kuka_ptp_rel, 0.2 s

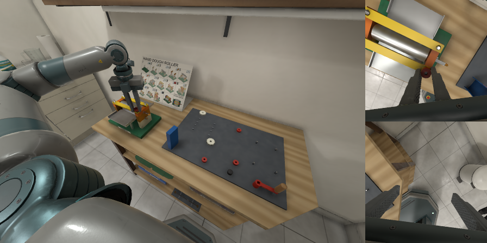R joints 72 80 -49 127 -78 110 -88, 405 -444 185, 0 0 -100, -69 -72 0, 128. L joints 103 83 -89 120 -82 101 72, 437 485 160, 0 0 -100, 57 -82 0, 24. Torso joints 617. Base. Head 29 44. Camera 125 41 546, 63 35 -70, 49 -87 0

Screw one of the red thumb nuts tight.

L: PTP_REL {A1 -0.69, A2 -0.04, A3 0.73, A4 -0.05, A5 0.07, A6 0.05, A7 -23.55}
L: GRIP(0.2)
